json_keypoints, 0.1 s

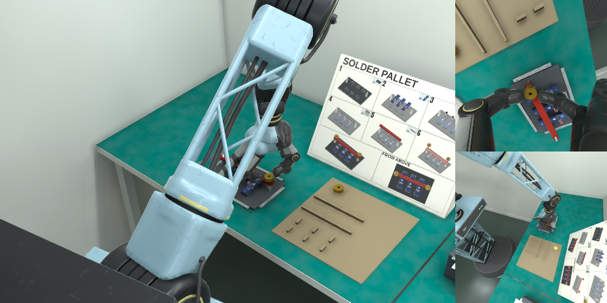R 700 138 55, -3 2 -100, -76 65 4, 23, tips 0 -24 158, 30 122 159, 0 22 160, -30 123 158. Camera -319 -404 1022, 67 43 -61, 50 -86 -6
{"arm": {"points": [703.9, 135.4, 174.8, 716.4, 123.7, 54.1, 683.6, 152.0, 55.7], "thumb": [0.0, -24.4, 158.3], "index": [30.3, 122.2, 159.3], "middle": [0.0, 22.4, 160.0], "ring": [-30.3, 123.2, 158.4]}}

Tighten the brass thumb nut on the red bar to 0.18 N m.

{"arm": {"points": [705.3, 135.6, 174.8, 721.2, 131.2, 54.0, 679.5, 142.0, 55.8], "thumb": [0.0, -24.3, 158.4], "index": [30.3, 125.5, 156.0], "middle": [0.0, 22.5, 159.9], "ring": [-30.3, 125.4, 156.9]}}
